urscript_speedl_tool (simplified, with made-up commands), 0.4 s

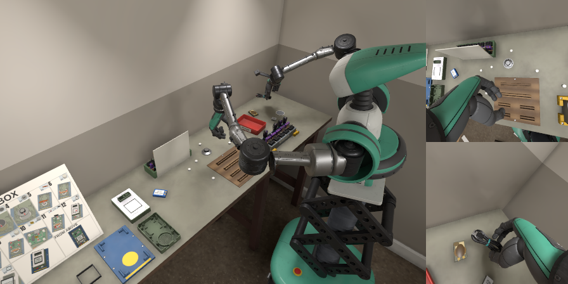R 308 842 1492, -11 99 4, 21 -1 98, 27, tips 14 26 125, 24 68 125, 6 69 126, -10 43 56, -22 42 51. L 59 775 1041, 56 83 -5, 82 -56 -12, 24, tips 15 -28 124, 24 -66 125, 6 -67 125, -10 -40 66, -21 -39 59. Base. Camera 964, 0 62 78, 100 0 0

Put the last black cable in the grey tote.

right: speedl(in_tool([0.116, -0.237, -0.056, 0.19, 0.22, -1.23]), a=5)
right: rq_move(223)
right: set_thumb([0.000, 0.000, 0.000])
right: set_index([0.000, 0.000, 0.000])
right: set_middle([0.000, 0.000, 0.000])
right: set_ring([0.000, 0.000, 0.000])
right: set_little([0.000, 0.000, 0.000])
left: speedl(in_tool([0.142, 0.022, -0.032, -0.78, 0.94, -0.90]), a=5)
left: rq_move(187)
left: set_thumb([0.000, 0.000, 0.000])
left: set_index([0.000, 0.000, 0.000])
left: set_middle([0.000, 0.000, 0.000])
left: set_ring([0.000, 0.000, 0.000])
left: set_little([0.000, 0.000, 0.000])
set_base([0.000, 0.000, 0.000])
